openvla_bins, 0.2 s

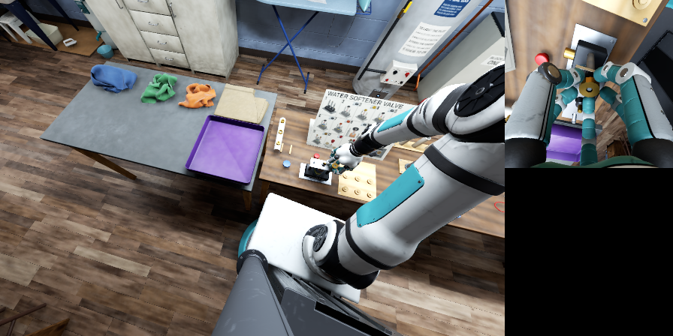R 384 -13 806, -10 37 92, -77 56 -31, 30, tips 0 -23 147, 23 -7 147, 14 19 146, -13 18 147, -22 -7 146. Base. Camera 1674, 0 -40 -92

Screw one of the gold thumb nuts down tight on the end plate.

128 128 128 127 131 134 34 128 130 128 127 129 128 127 127 128 129 127 128 129 129 128 128 128 128
